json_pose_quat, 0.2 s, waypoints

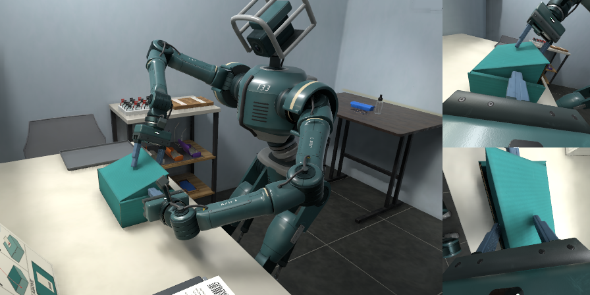R 506 -19 911, 39 31 -87, 91 0 40, 69. L 539 120 892, -1 -99 -10, -100 1 0, 0. Base. Camera 848 943 1374, -50 -78 -37, -85 53 3
{"right": {"position": [0.506, -0.019, 0.911], "rotation": [0.037, 0.662, 0.705, 0.252], "gripper": 0.069}, "left": {"position": [0.539, 0.120, 0.892], "rotation": [0.478, 0.522, -0.527, 0.470], "gripper": 0.000}, "base": [0.000, 0.000, 0.000]}

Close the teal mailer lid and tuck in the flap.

{"right": {"position": [0.503, -0.019, 0.912], "rotation": [-0.003, 0.675, 0.706, 0.214], "gripper": 0.077}, "left": {"position": [0.540, 0.137, 0.909], "rotation": [0.474, 0.527, -0.530, 0.465]}}
